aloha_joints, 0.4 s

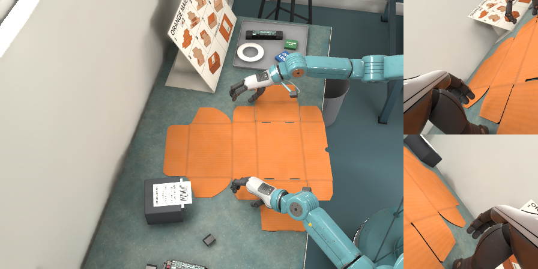R joints 58 22 -31 70 36 -40 -6, 753 -200 830, 45 7 -89, 82 37 44, 52, tips 15 14 124, 21 81 125, 4 81 125. L joints 56 40 -50 96 26 -40 28, 672 185 830, 45 -8 -89, -81 38 -44, 53, tips 15 -12 124, 21 -80 126, 4 -81 125. Torso joints 204. Base. Camera 577 889 2114, 18 -57 -80, -97 -23 -5
[0.983, 0.705, -0.876, 1.677, 0.456, -0.706, 0.484, 0.56, 0.015, -0.012, 0.124, 0.021, -0.080, 0.126, 0.004, -0.081, 0.125, 1.015, 0.387, -0.537, 1.226, 0.634, -0.695, -0.102, 0.54, 0.015, 0.014, 0.124, 0.021, 0.081, 0.125, 0.004, 0.081, 0.125, 0.204, 0.000, 0.000, 0.000]

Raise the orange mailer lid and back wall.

[0.969, 0.692, -0.878, 1.654, 0.438, -0.685, 0.484, 0.57, 0.016, -0.011, 0.125, 0.021, -0.081, 0.126, 0.004, -0.081, 0.125, 1.009, 0.377, -0.542, 1.197, 0.637, -0.667, -0.115, 0.58, 0.016, 0.010, 0.125, 0.021, 0.080, 0.126, 0.004, 0.081, 0.125, 0.204, 0.000, 0.000, 0.000]
